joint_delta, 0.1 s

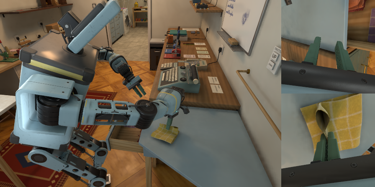R joints 98 -1 -85 48 72 -105 91, 544 -71 769, -26 -31 -91, -61 -68 40, 2. L joints 83 66 -77 139 39 -53 -48, 429 171 858, 52 -43 -74, -57 47 -67, 30. Torso joints 394. Base. Camera 312 -733 1459, 10 83 -55, 99 -14 -4

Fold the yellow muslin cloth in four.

R501497500494499501497515
